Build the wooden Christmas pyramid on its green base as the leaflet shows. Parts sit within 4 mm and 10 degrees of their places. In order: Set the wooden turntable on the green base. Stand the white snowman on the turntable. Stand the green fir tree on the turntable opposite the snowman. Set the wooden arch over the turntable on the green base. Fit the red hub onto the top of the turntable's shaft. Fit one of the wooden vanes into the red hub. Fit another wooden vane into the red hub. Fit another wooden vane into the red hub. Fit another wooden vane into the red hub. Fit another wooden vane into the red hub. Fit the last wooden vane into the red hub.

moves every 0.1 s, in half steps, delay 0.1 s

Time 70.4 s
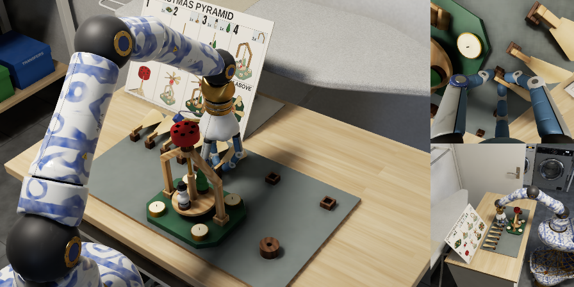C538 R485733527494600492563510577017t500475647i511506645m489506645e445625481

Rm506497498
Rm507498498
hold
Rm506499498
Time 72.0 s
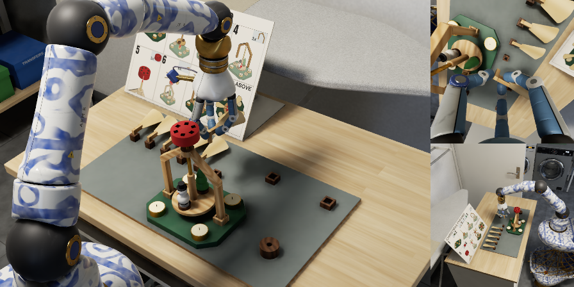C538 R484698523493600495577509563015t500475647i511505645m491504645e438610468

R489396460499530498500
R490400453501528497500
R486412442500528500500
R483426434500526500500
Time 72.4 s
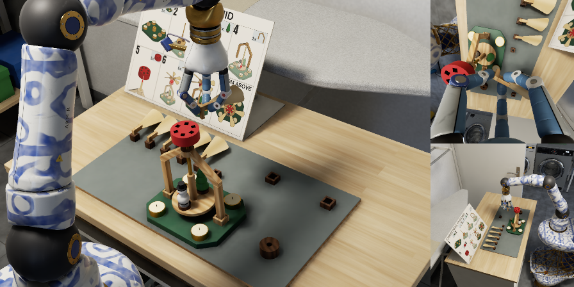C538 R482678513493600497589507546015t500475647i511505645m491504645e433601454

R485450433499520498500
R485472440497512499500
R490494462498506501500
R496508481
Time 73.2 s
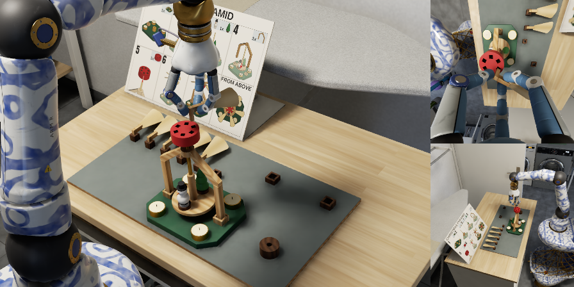C538 R479672500493600498593507536015t500475647i511505645m491504645e430596442

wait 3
R502504499497502499500
R501508497
R500512500497502499500
R499514498496500497500
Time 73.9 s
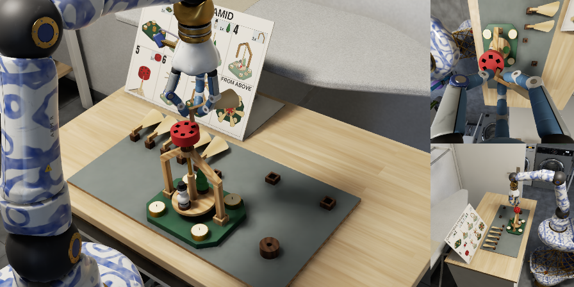C538 R479673500494600496593507535015t500475647i511505645m491504645e430596443

R501516497
R503514496
R503514496
R502514499
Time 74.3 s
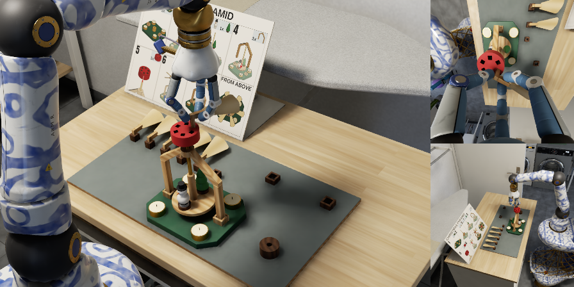C538 R479676500495600495593507535015t500475647i511505645m491504645e430597444

R498516501
R498514501
R498510501
hold
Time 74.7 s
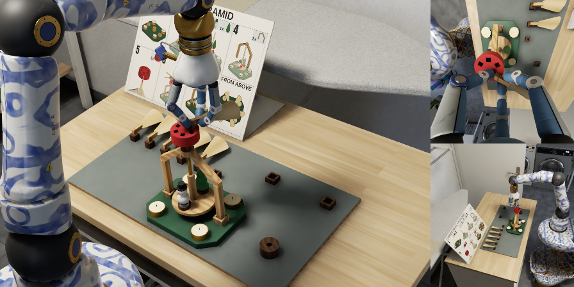C538 R479679500495600495593507535015t500475647i511505645m491504645e430597444

R500500500
hold
Ri496499498m504499498
Ri499500499m501500499
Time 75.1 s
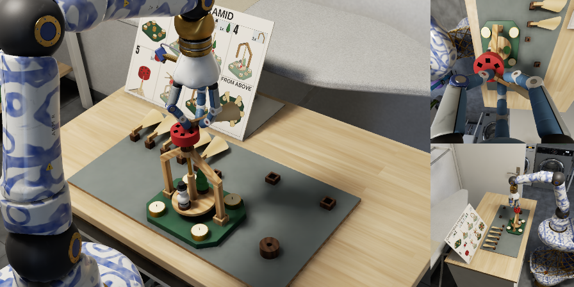C538 R479680500495600495593507535015t500475647i511505645m491504645e430597444

Ri501500500m499500500
Rt500498500i501501500m499501500
Rt500497500i502501500m498501500
Rt500496500i502502500m498502500
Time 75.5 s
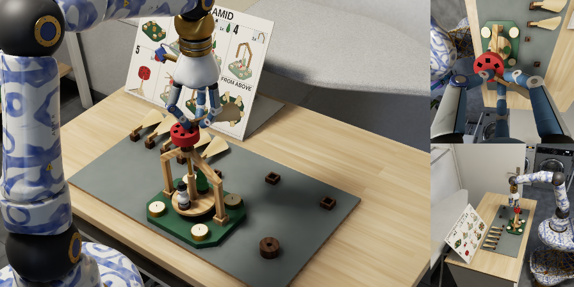C538 R479680500495600495593507535018t500474647i512505645m489505645e430597444

R500498500t500497500i503502500m497502500
R500484500t500499500i507505501m493505501
R501470502t500502500i507505501m491506501
R499462507t500503500i506505501
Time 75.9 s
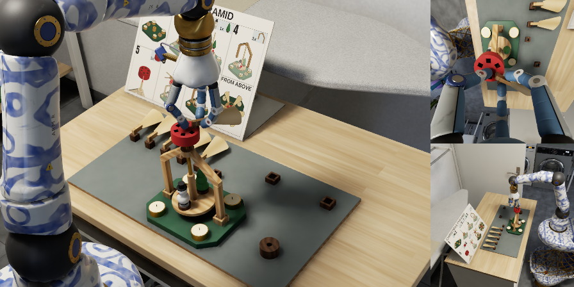C538 R479677500495600495593507535027t500471647i517508646m485508645e430597444

R498462517t500504500
R494482547498494501500m498502501
R491508578499486503500t500501500
R490542593499478503500
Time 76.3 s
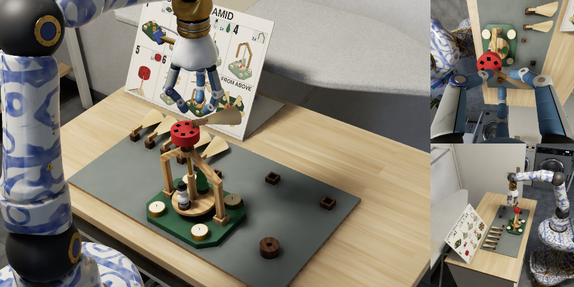C538 R478672506494600494592507538033t500475647i521512646m479512646e431599450

R490564588501474502500
R491584574501472502500
R493598561503472501500i500501500
R496606550503472501500e510542559
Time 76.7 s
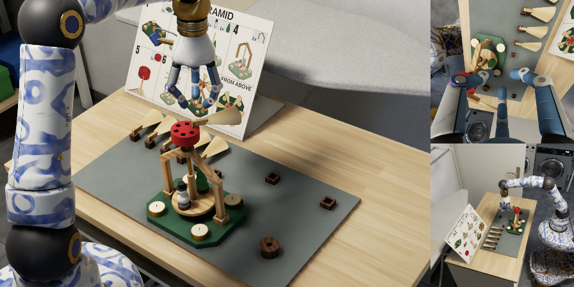C538 R476686524494600492584509554034t500475647i521512646m479513647e434607465

R497610543501470502500e509546557
R496612539501470502500
R498610533501472502500
R498600524501478502500
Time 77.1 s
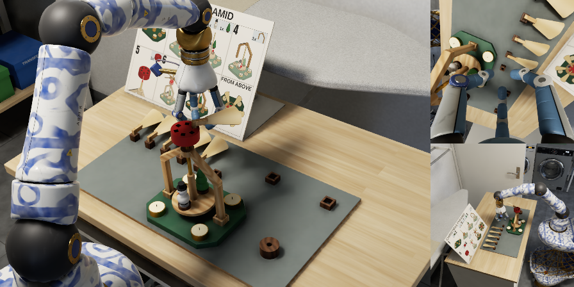C538 R475709533494599491570510570034t500475647i521513646m479513647e437618477

R498588517503484501500
R499562510503490501500
R500538504
R501518502
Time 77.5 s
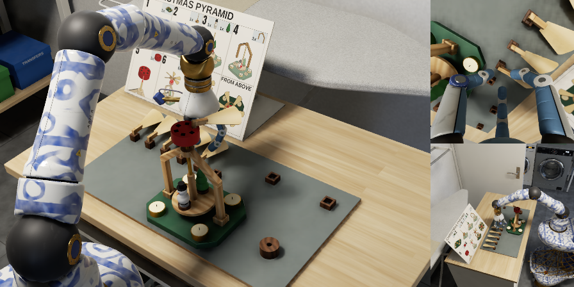C538 R475725536494599491562511577034t500475647i521513646m479513647e439624482

hold
hold
R499498498
hold
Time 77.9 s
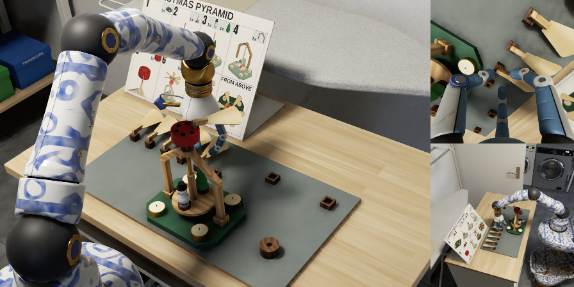C538 R475727536494599491562510577034t500475647i521513646m479513647e439624482

hold
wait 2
R500514500500502500500
R499526498501502502500
R499530498501502502500
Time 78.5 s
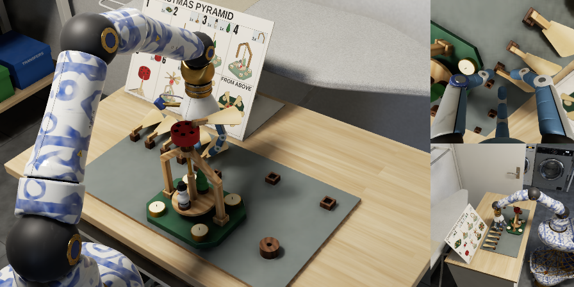C538 R475728536494599491563510577034t500475647i521513646m479513647e439625483

R499524498
R500514500
R500506500
hold
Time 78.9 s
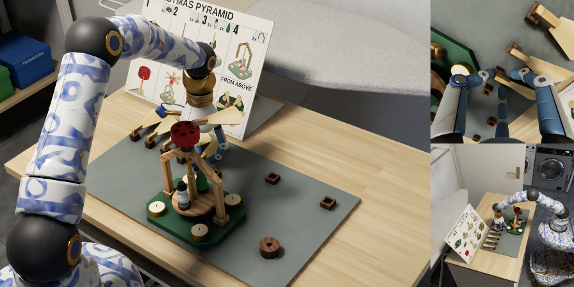C538 R475733536493599492563510577034t500475647i521513646m479513647e440627484

hold
Ri497498501m503498501
Ri496497500m505497499
Ri495497500m506496499
Ri494496498m507496498
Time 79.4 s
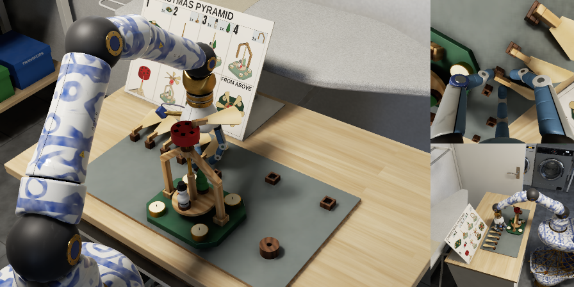C538 R475733536493599492563510577030t500475647i519511647m482511647e440627484

Ri494496498m506496498
Ri494496498m506496498
Ri494497498m506497498
Ri494497498m506497498
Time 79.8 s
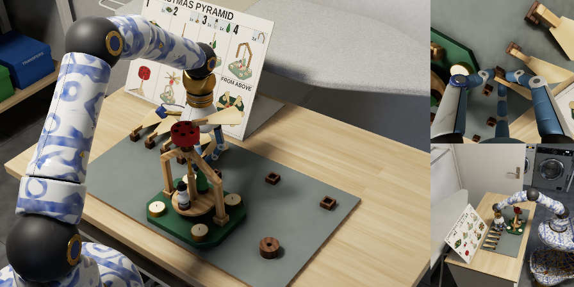C538 R475733536493599492563510577019t500475647i512507645m488506645e440627484

Ri494497498m506497498
Rm506497498
hold
hold
R501498502
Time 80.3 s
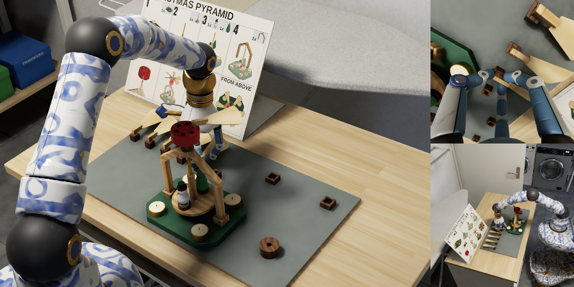C538 R475733536493599492563510577016t500475647i511505645m491504645e440627484

R501496502
R503486501m505499498
R503472501
R500458500
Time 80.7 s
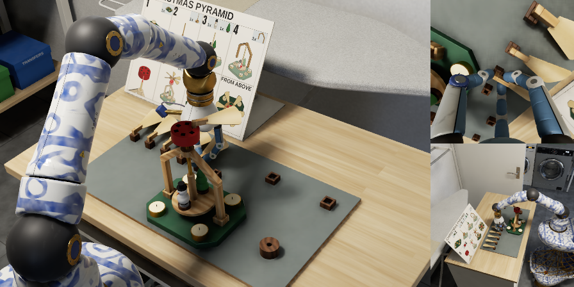C538 R475731536493599492563510577015t500475647i511505645m491504645e440626483

R499446498
R500426491
R502408483
R501400474500502500500
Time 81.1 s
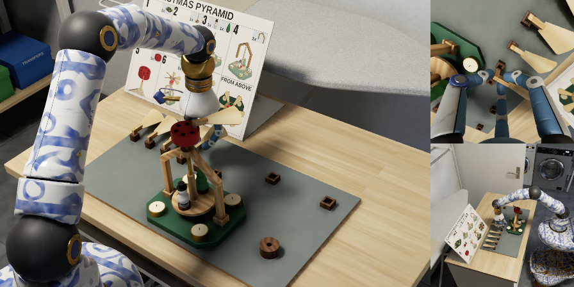C538 R475718535494599492563510577016t500475647i511505645m491504645e438619478

R502400471500508500500
R501406469500526500500
R501414469500546500500
R501420469500558500500
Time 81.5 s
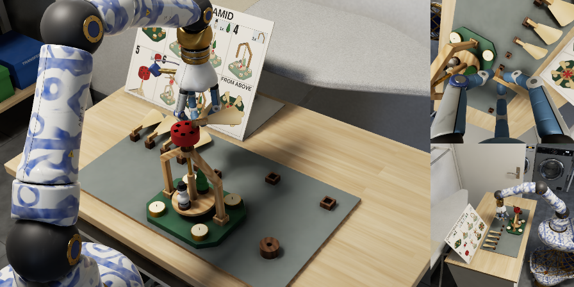C538 R475698529493600494573509568016t500475647i511505645m491504645e435610468

R503424469499564498500
R502428467499566498500
R502430467499566498500e479476466
R503432464499566498500
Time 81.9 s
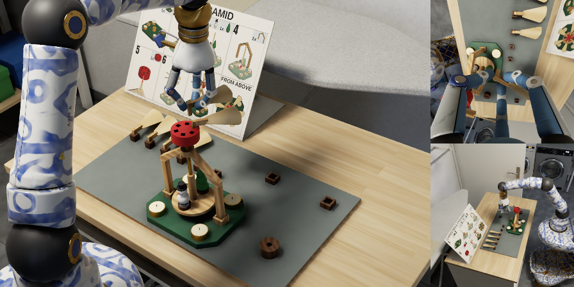C538 R476682522492600498595508529016t500475647i511505645m491504645e432604459

R502436458499566498500
R502448446499564498500
R503462436499564498500
R504482429499566498500
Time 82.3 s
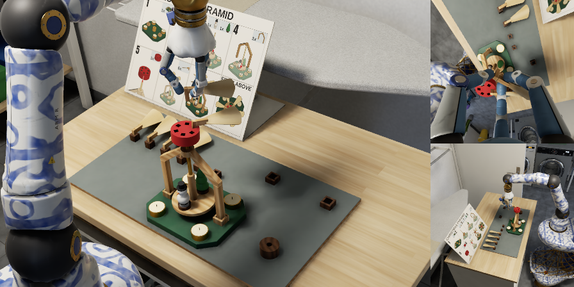C538 R476670513493600502598507482016t500475647i511505645m491504645e428598448

R504496425497564499500
R503506427498554501500
R503510436498540501500
R504514454499524498500
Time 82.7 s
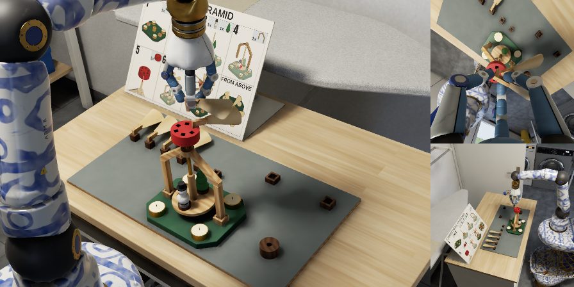C538 R477669498494600504582507443016t500475647i511505645m491504645e427594434

R501516474
R500510488
R501504497
hold
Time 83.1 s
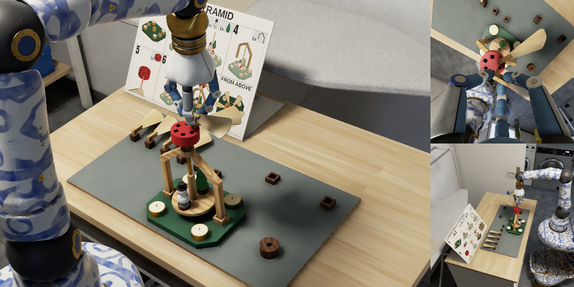C538 R477672493495600504578506438016t500475647i511505645m491504645e427594431

hold
hold
hold
hold
R502504499500502504500
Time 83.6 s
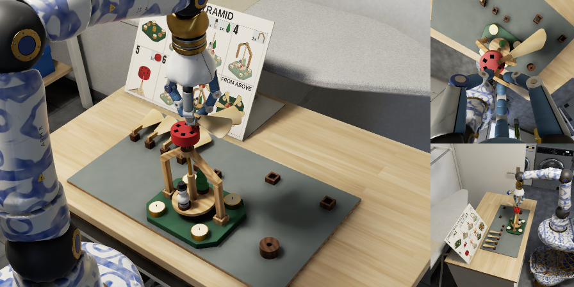C538 R477672493495600504578506438016t500475647i511505645m491504645e427594431

R505508497500504509500
R505512497501506511500
R503516498501506511500
R501516497
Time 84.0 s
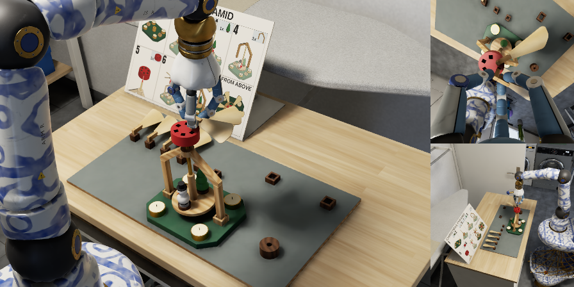C538 R478674492489599505575512435016t500475647i511505645m491504645e428594435

R500514496
R498514497
R499514498
R501516502
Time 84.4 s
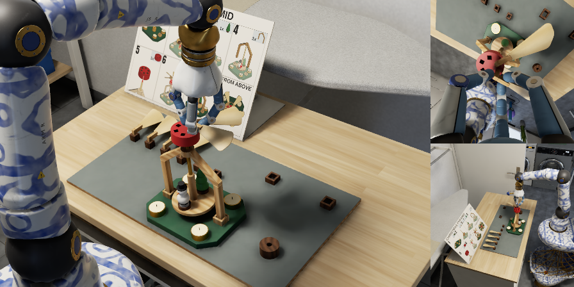C538 R478677492488599505575513435016t500475647i511505645m491504645e428594435

R501514502
R500508500
hold
R500500500
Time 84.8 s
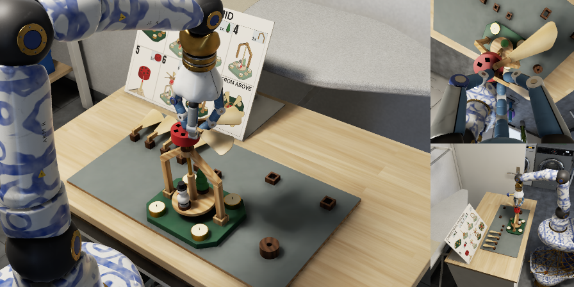C538 R478679492488599505575513435015t500475647i511505645m491504645e428595436

hold
Ri496499498m504499498
Ri499500500m501500500
Ri501500500m499500500
Rt500498500i501501500m499501500
Rt500497500i502501500m498501500
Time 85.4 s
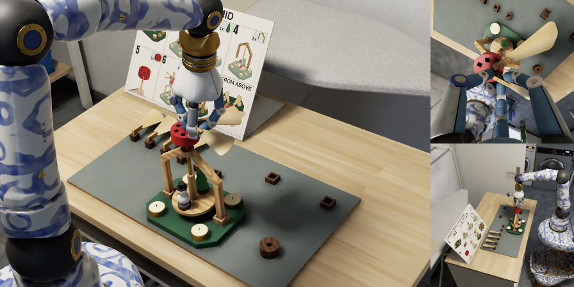C538 R478679492488599505575513435017t500475647i512505645m490504645e428595436

Rt500496500i502502500m498502500
R500498500i503502500m497502500
R500486500t500499500i507505501m493505501
R500470500t500502500i507505501m491506501
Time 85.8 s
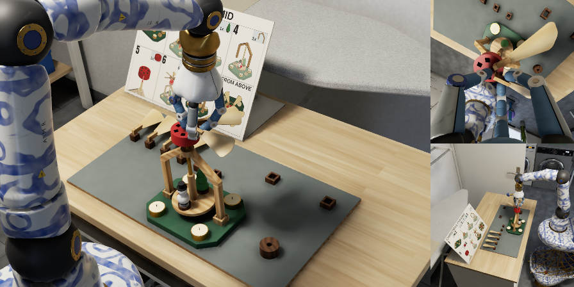C538 R478679492488599505575513435023t500471647i514506645m487506645e428594436

R498460505t500504500i506505501
R495462516500498500500m495504501
R489480545500486500500
R482500574500470500500
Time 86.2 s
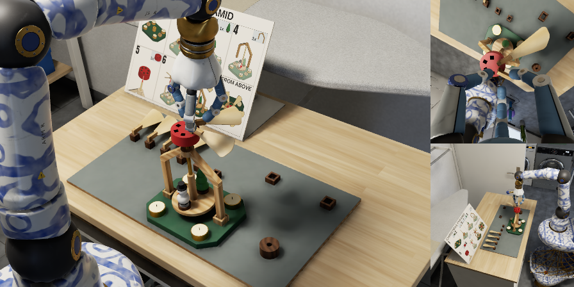C538 R477672494488599505576513436033t500474647i521511646m479511646e428595437

R478514592500454500500
R475520594500444500500
R476532589502440499500
R478546583503438501500i500501500
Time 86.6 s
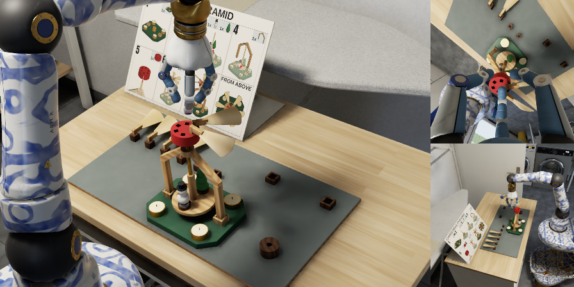C538 R473675513487599500593512465033t500475647i521512646m479512646e429600454

R482562574504438500500
R484572566504438500500
R485578559504436500500
R485580554503436501500
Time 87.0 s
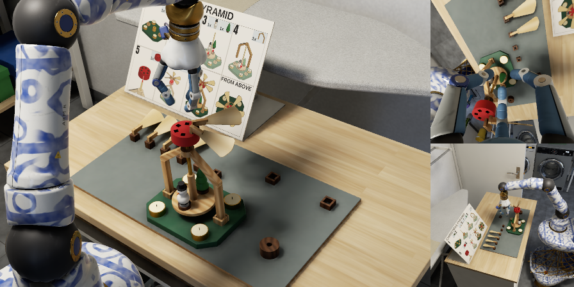C538 R469688528488599496599512509034t500475647i521513646m479512647e431608467

R487584551502438499500e505544554
R489588545504438500500e504546553
R489590541504438500500e508544546
R491588537503440501500
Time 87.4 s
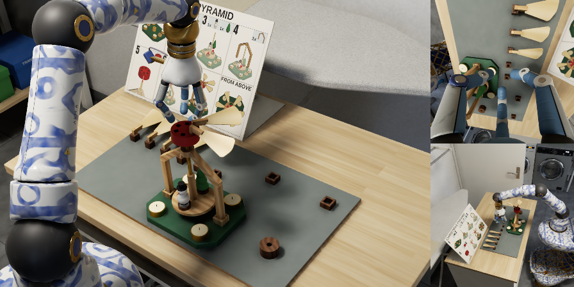C538 R466706538491599492584512552034t500475647i521513646m479512647e433618478

R493586532503452501500
R495578524503466501500
R497558511502480499500
R498536505
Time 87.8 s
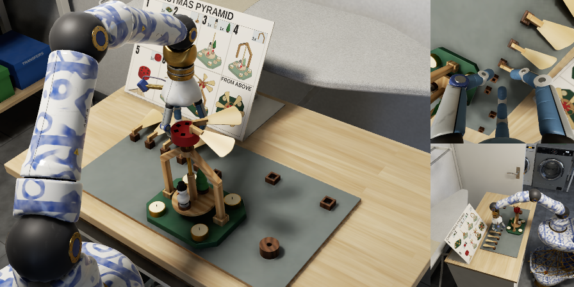C538 R465723544493599490564512576034t500475647i521513646m479512647e435626485

R498516501502498499500
R500506500
hold
hold
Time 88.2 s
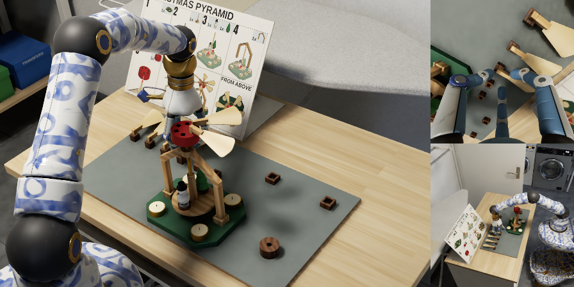C538 R465727544494599491562511577034t500475647i521513646m479512647e435627486

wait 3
R499512498501502502500
R499526498501504502500
R499530498
R500524500
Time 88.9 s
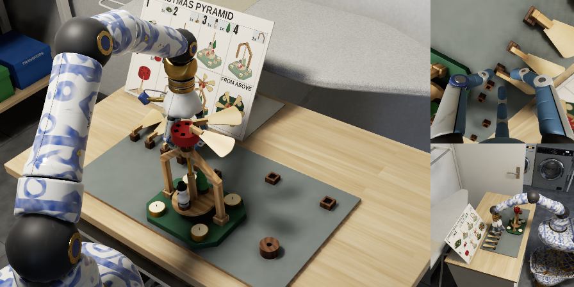C538 R464730544493599491564511576034t500475647i521513646m479512647e436629487

R500514500
hold
R500500500502500499500
hold
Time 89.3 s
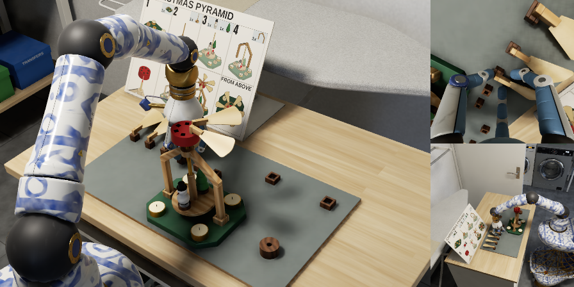C538 R464733544493599492564511576034t500475647i521513646m479512647e436629487

hold
Ri497498501m504498501
Ri496497500m505497500
Ri495497500m505497499
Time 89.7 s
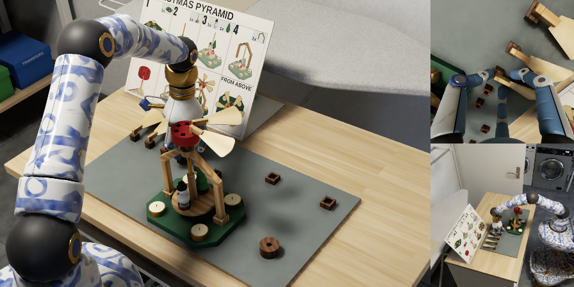C538 R464733544493599492564510576031t500475647i520512647m481511647e436629487

Ri494496498m507496498
Ri494496498m506496498
Ri494496498m506497498
Ri494497498m506497498
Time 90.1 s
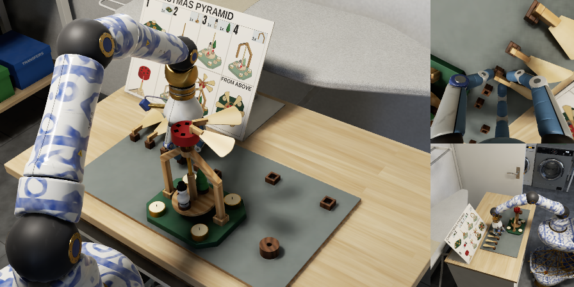C538 R464733544493599492564510576020t500475647i513507645m488507645e436629487

Ri494497498m506497498
Ri494497498m506497498
Rm506497498
Rm506498498
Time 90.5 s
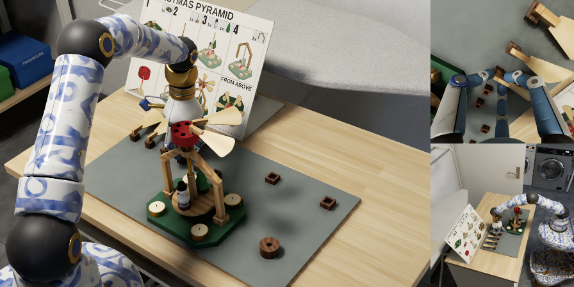C538 R464733544493599492564510576016t500475647i511505645m491504645e436629487

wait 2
R500498500i494499498
R501496502
R501484502
R501472502
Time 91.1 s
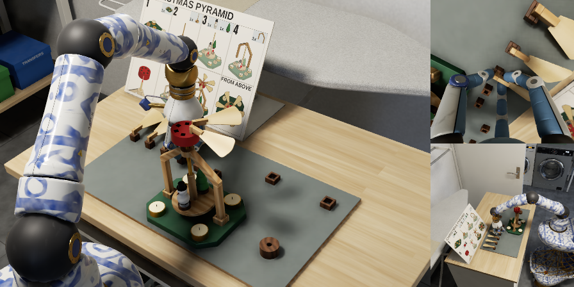C538 R465732544493599492564511576016t500475647i511505645m491504645e436629487

R500456500500502500500
R501444497500506500500
R501428490500522500500
R503416480500540500500
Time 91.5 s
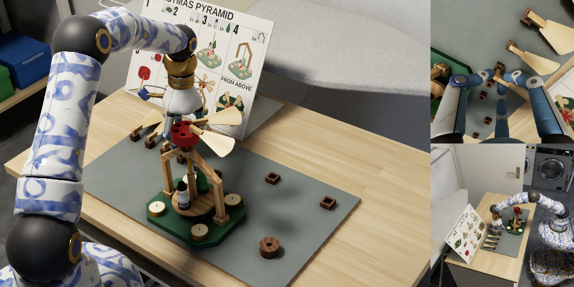C538 R465722544493599493566510574016t500475647i511505645m491504645e435624483

R502418476500556500500
R503426473500566500500
R503432473499570498500
R502434471499570498500
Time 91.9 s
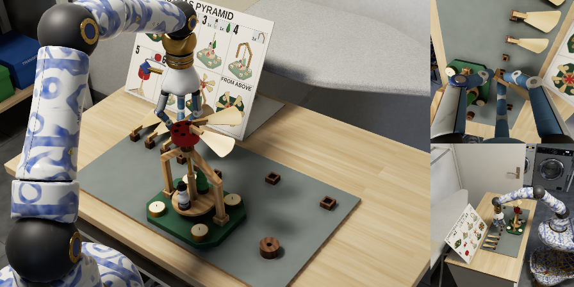C538 R465706539491600497591510541016t500475647i511505645m491504645e431614475

R503434469499568498500
R503434469499568498500
R503434469499570498500
R502436467499570498500
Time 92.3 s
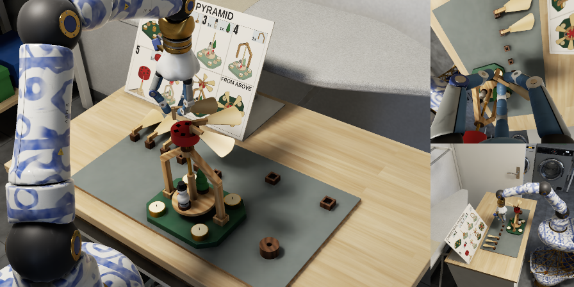C538 R466692533491600501599509492016t500475647i511505645m491504645e427607466

R503436464499570498500
R505436463499570498500e478474457
R504438461499570498500e480476456
R503442457497570499500
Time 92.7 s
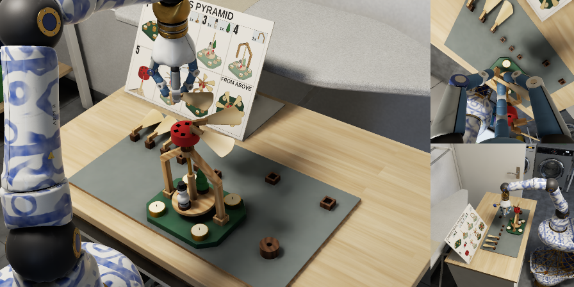C538 R467679526494600505583508445016t500475647i511505645m491504645e423601456

R504450450497570499500
R505458444499568498500
R506474437499568498500
R506488430498570501500
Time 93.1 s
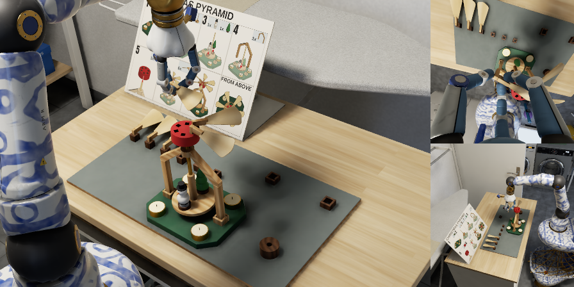C538 R468669515498600507547507412016t500475647i511505645m491504645e422596443

R507498427498570501500
R506502425497568499500
R506506425497556499500
R507510432498540501500
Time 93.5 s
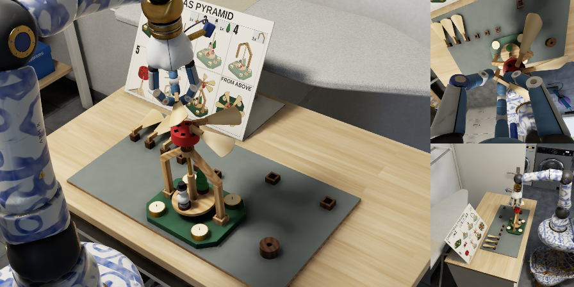C538 R469669499501600507500507400016t500475647i511505645m491504645e426593425

R506514449498522501500
R502516471497510499500
R500510488
hold
